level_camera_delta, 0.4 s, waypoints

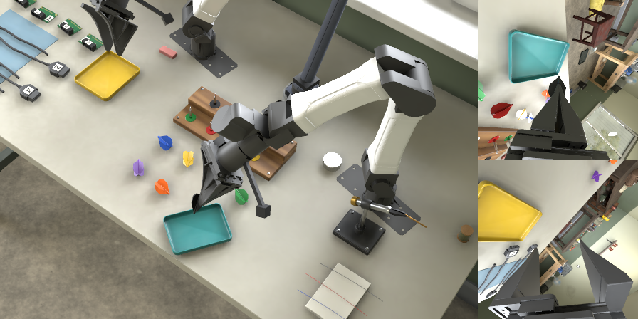R -243 1243 1234, -38 60 -71, 46 -54 -70, 75. L -26 1283 841, -68 72 -14, -65 -68 -35, 0. Camera 1371, 3 80 60, 100 -4 0

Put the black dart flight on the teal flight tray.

L498525483486503497500
